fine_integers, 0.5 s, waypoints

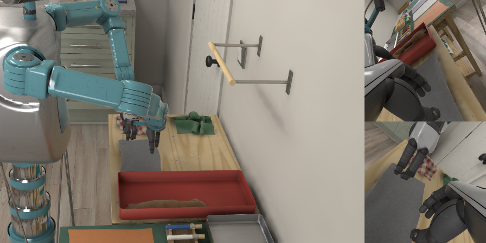R 441 30 79, 1 0 -100, 22 98 0, 34, tips 15 23 124, 21 71 126, 4 71 126. L 354 141 71, 0 0 -100, -24 97 0, 34, tips 15 -22 125, 21 -71 125, 4 -71 125. Base. Camera 240 -1553 1019, 17 87 -46, 99 -15 8
44097,3038,7865,3501,31166,-19,3363,1510,2262,12411,2136,7109,12563,407,7141,12560,35450,14132,7066,-3751,31168,44,3386,1482,-2240,12456,2122,-7109,12521,387,-7142,12536,0,0,0

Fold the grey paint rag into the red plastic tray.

44658,8137,4425,-90,31390,9,3379,1535,2312,12416,2133,7118,12561,409,7150,12557,35131,8938,4207,-889,31368,-22,3400,1508,-2297,12461,2115,-7030,12597,393,-7074,12530,-1,18,0
